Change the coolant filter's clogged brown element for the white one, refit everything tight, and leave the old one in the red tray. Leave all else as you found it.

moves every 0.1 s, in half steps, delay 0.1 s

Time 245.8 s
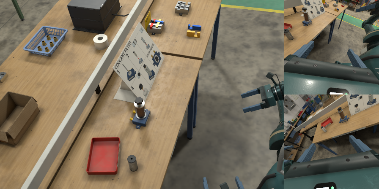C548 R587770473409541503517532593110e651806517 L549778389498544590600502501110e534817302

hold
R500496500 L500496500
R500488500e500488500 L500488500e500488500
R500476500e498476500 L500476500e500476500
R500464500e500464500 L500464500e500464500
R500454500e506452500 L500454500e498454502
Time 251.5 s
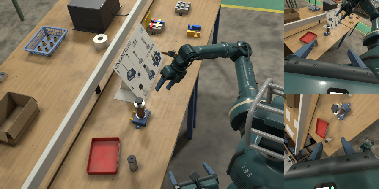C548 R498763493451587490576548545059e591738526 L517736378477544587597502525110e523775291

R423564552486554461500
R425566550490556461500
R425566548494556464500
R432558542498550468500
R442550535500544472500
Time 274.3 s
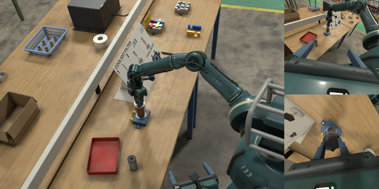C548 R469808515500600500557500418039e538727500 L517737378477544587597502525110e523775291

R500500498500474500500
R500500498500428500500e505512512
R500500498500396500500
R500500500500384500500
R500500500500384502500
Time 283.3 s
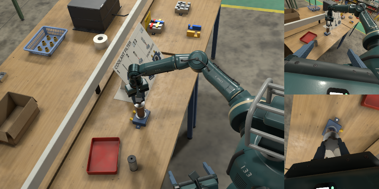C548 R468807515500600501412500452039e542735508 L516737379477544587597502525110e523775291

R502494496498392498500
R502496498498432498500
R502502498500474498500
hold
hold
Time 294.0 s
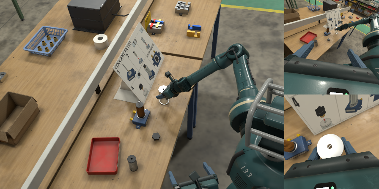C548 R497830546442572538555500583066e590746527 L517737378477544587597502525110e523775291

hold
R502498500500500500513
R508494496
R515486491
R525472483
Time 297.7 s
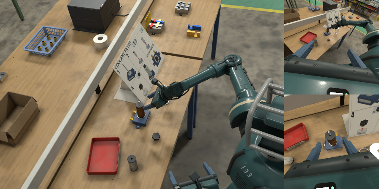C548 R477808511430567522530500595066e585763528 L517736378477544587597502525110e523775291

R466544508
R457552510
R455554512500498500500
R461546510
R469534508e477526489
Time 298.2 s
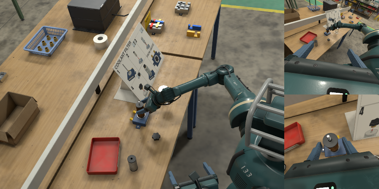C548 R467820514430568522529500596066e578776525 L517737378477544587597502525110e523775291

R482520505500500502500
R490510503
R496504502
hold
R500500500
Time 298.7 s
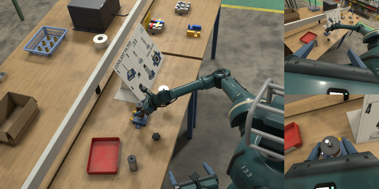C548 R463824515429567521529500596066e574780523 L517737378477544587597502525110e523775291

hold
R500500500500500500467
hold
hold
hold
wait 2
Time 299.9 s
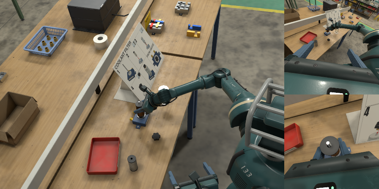C548 R463822515429567522529500596041e574780523 L517737378477544587597502525110e523775291

R500438498
R500426500
R502422500
R502424500
R500434500
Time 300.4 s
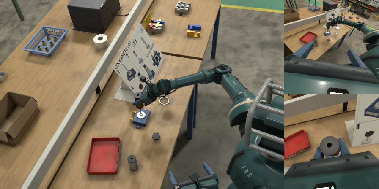C548 R463803515429567522529500596041e574774524 L517737378477544587597502525110e523775291

R500446500
R500462500498500500500
R500476500
R500490500
hold
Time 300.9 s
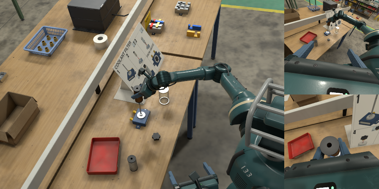C548 R463792515429567521529501596041e572772525 L517737378477544587597502525110e523775291

hold
R491500489500498500500
R481504475500496500500
R466512454500494498500
R451520437500492500500
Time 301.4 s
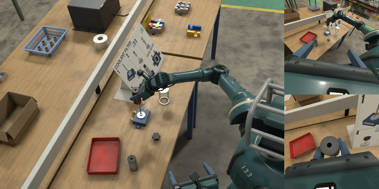C548 R460793511429567520527500596041e570774524 L517737378477544587597502525110e523775291

R438530423500490500500
R431540412500490500500
R429548408500490500500
R429554408500488500500
R431554410500488500500
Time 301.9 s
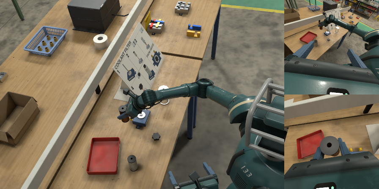C548 R443803488428568513518500598041e551784512 L517737378477544587597502525110e523775291

R431556410500488500500
R431556410500488502500
R433556412500488502500
R442556423500490502500
R453558439500492500500
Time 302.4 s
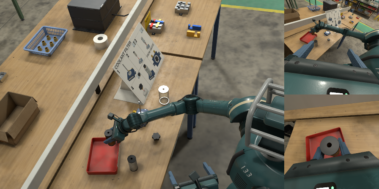C548 R425818464426567505507500600041e535791493 L517737378477544587597502525110e523775291

R470558460500494500500
R483554477
R494544492
R498534498
R500520502
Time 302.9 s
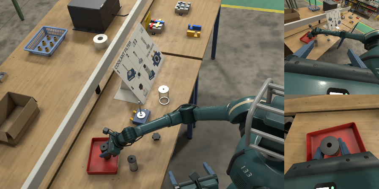C548 R419831455426567502503500600041e529795481 L517737378477544587597502525110e523775291

R500510502
hold
hold
R498502500500500500500
hold
hold
hold
R500500500
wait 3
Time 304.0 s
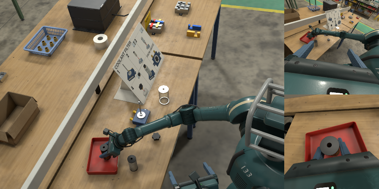C548 R418832455425567502503500600041e530796481 L517737378477544587597502525110e523775291

R500500500500500500511
hold
hold
hold
R500500500500500500514
R506498500
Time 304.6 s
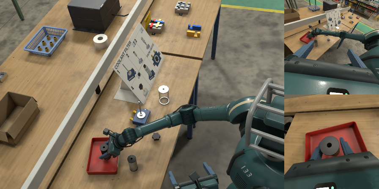C548 R418832455425567502503500600052e530796481 L517736378477544587597502525110e523775291

R514496501500500498500
R526486501
R540470500
R554456497500498500500
R569448492500494498500
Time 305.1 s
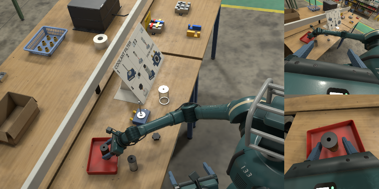C548 R424829455426567502503500600066e533796486 L517737378477544587597502525110e523775291

R581454482500490496500
R592464475500484496500
R600478467500478496500
R608488460500472494500
R604498460500472494500
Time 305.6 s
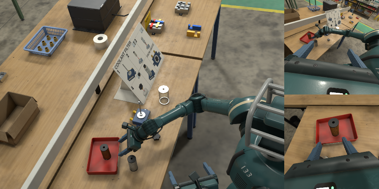C548 R447818451428569494491500600066e544796500 L517737378477544587597502525110e523775291

R590504465500476496500
R568506472500480496500
R545508480500486496500
R523506491500492498500
R508502496
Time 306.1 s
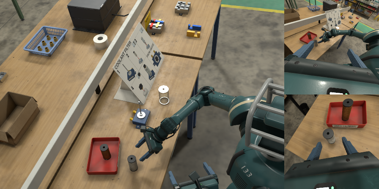C548 R469819443433571480472500596066e555795508 L517736378477544587597502525110e523775291

hold
hold
R498502500
R492506498
R486514493
R472524490
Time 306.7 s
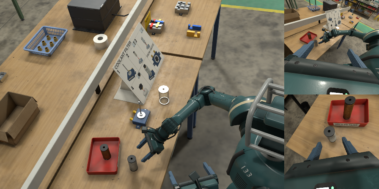C548 R470819442433572479471500596066e555795508 L517736378477544587597502525110e523775291

R461534486
R455542484
R453546483
R459540486
R470530490
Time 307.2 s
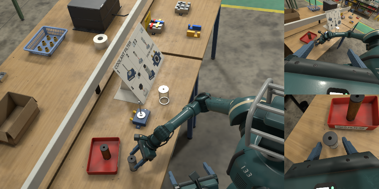C548 R459829438433572479470500596066e550800501 L517737378477544587597502525110e523775291

R482518495
R490510497
hold
hold
R500500500
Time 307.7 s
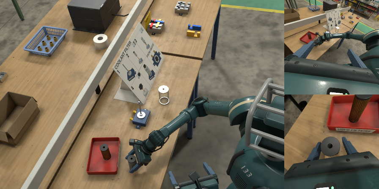C548 R454834436433571479470500596066e547802497 L517736378477544587597502525110e523775291

hold
R500502500500500500486
hold
R500502500500500500471
hold
hold
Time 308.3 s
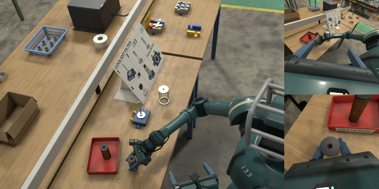C548 R454834436433571479471500596041e547802497 L517737378477544587597502525110e523775291

hold
R500498500e496492504
R500490502
R500480506500500500504
R503464520500504498500
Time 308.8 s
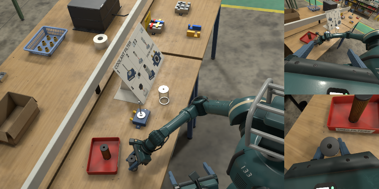C548 R454833437433571479470500596040e547801498 L517737378477544587597502525110e523775291

R504450538500510498500
R509442563500516498500
R511440585500522498500
R513440601500526498500
R514442611500530496500
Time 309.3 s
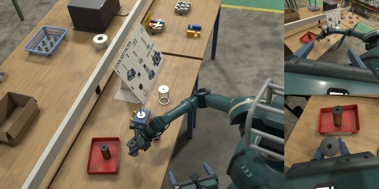C548 R456819453432573489484500599040e549795505 L517736378477544587597502525110e523775291

R516442615500530496500
R516442615502530498500
R516442613502530500500
R516442613500530502500
R518446615500530502500
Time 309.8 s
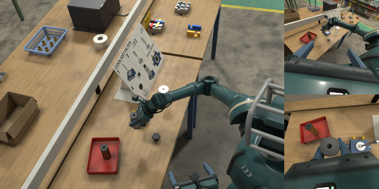C548 R459803484433574508512500599040e557784515 L517737378477544587597502525110e523775291

R518452615502530502500
R514460605502528502500
R511470589502524502500
R508482565502516502500
R506492540500510502500
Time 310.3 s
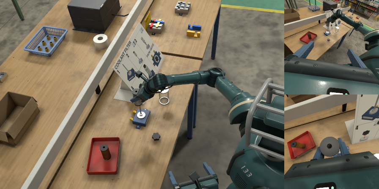C548 R463792512436572525536500593040e565776521 L517737378477544587597502525110e523775291

R503498518500506502500
R502498506
hold
hold
R500504500
R500510500
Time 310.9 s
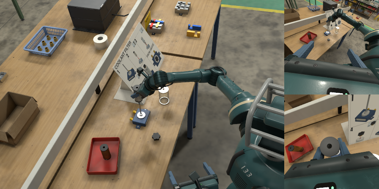C548 R463791515436571528540500592040e567775522 L517737378477544587597502525110e523775291

R500522500
R500532500
R500544500
R500554500
R500560500
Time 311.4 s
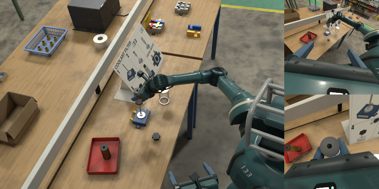C548 R463798515436572527540500592040e568776522 L517736378477544587597502525110e523775291

R500562500e508506500
R500558500
R500546500
R500534500
R500520500
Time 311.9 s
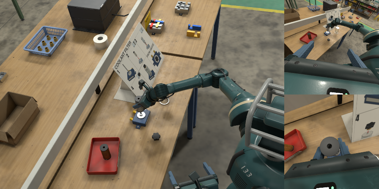C548 R463814515436572527539500592040e570779522 L517737378477544587597502525110e523775291

R502510500
hold
hold
hold
R498500500
R500504500502500498500
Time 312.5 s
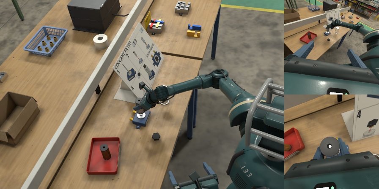C548 R463817515436572527539500592040e571780522 L517737378477544587597502525110e523775291

R500508500
R500510502
R500512502
R500510500
R500510500
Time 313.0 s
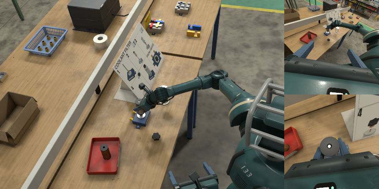C548 R463819516436572528539499592040e570781522 L517737378477544587597502525110e523775291

R500510500
R500510500
R500510500
R500512500
R500510500
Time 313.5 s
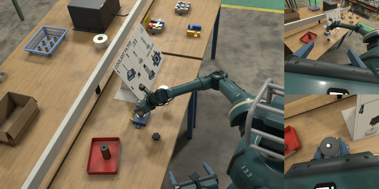C548 R463822516436572528539499592040e570782521 L517737378477544587597502525110e523775291

R500510500
R500510498
R502512500
R500510500
R500506500
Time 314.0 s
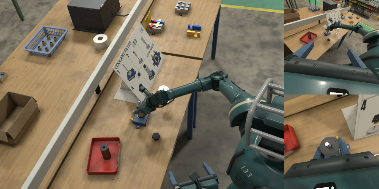C548 R463825515436572528539500592040e571783521 L517737378477544587597502525110e523775291

hold
hold
R500506500500500500512
hold
hold
hold
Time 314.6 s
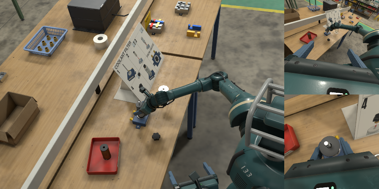C548 R463826515436572528539500592052e571783521 L517737378477544587597502525110e523775291

R504494498500500500514
R510486497
R523474491
R535460484
R549450485500502500516
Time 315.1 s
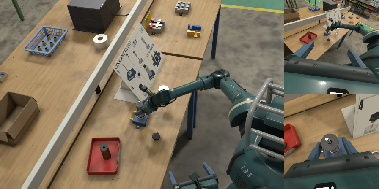C548 R467822514436572528539500592066e573781522 L517737378477544587597502525110e523775291

R560448493500504500500
R573456512500506500500
R584470535500508500500
R591486555500510500500
R594498571500512500500
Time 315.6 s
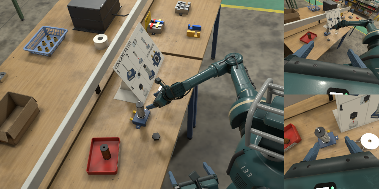C548 R486811518437572531544500590082e587761528 L517737378477544587597502525110e523775291

R592504573500514500500e557382477
R582506567500512500500
R563506552500510500500
R542506536
R523504519500504498500
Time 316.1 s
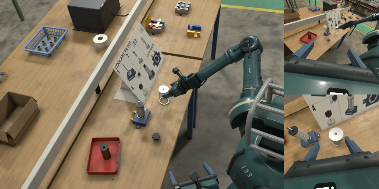C548 R508812535441572537554500584082e602732523 L517736378477544587597502525110e523775291

R510502509
hold
hold
hold
R494508504
R488516507
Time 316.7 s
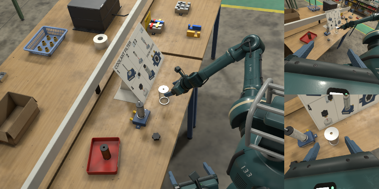C548 R510813536442572538555500584082e603731522 L517737378477544587597502525110e523775291

R479530515
R473542525
R466552528
R462554528
R467546522
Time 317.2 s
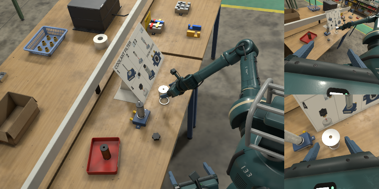C548 R503822541442572538555500584082e598741526 L517736378477544587597502525110e523775291

R475532517
R485520511
R494512508
hold
R498500500
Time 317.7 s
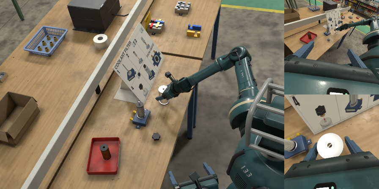C548 R497830545442572538554500584082e593751528 L517736378477544587597502525110e523775291

hold
R500500500
R500500500500500500467
hold
hold
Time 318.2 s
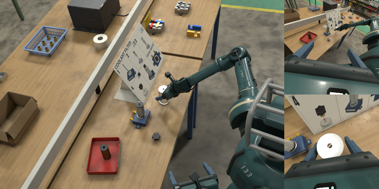C548 R497830545442572538554500584077e593751528 L517737378477544587597502525110e523775291

hold
hold
hold
R500498500
R500490500
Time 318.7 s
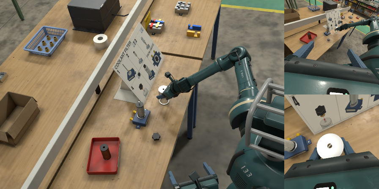C548 R497830545442572538554500584057e593751528 L517737378477544587597502525110e523775291

R498476498
R489456489
R477438479500498500500
R462422466500494500500
R450410455500492500500
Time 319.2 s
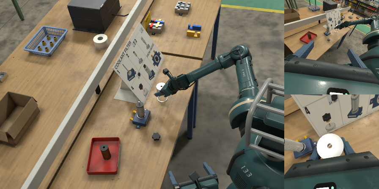C548 R493819542442572538554499584057e594749527 L517737378477544587597502525110e523775291

R441408445498492500500
R435410440498490500500
R431416438500490500500
R429426438500490500500
R433442440500490500500
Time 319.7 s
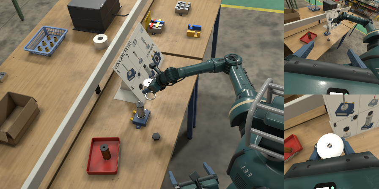C548 R476795527439572532546499589057e585761528 L517736378477544587597502525110e523775291

R439460447500492500500
R454476459500494502500
R469490472500496502500
R485498487
hold
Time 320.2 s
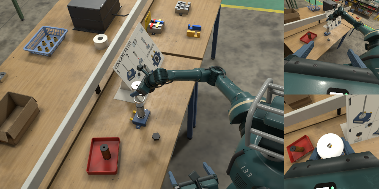C548 R464787515436572528540500591057e566775522 L517736378477544587597502525110e523775291

hold
R502498500
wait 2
R500504500
R500508500
R500518500
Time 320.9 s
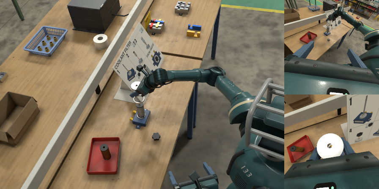C548 R464787515436572529541500591057e565775522 L517737378477544587597502525110e523775291

R500526500
R500538500
R500548500
R500556500
R502558502
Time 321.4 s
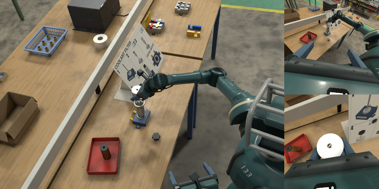C548 R463796515436572528540500591057e567777522 L517737378477544587597502525110e523775291

R502558500
R500558500
R500550500
R500540500
R500528500
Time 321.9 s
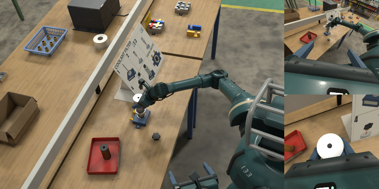C548 R463812515436572528540500591057e570780522 L517737378477544587597502525110e523775291

R502518500
R500508500
hold
hold
hold
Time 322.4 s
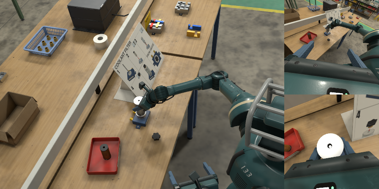C548 R463816515436572528540500592057e571782521 L517737378477544587597502525110e523775291

R500500498
R500504498
R500508500
R500510500
R500510500
R500510500
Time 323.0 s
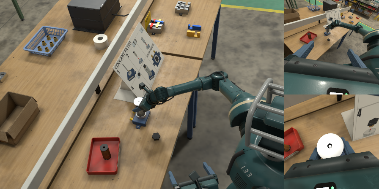C548 R463818515436572528540500592057e570782521 L517737378477544587597502525110e523775291

R500508500
R500508500
R500510500
R502510500
R502510500
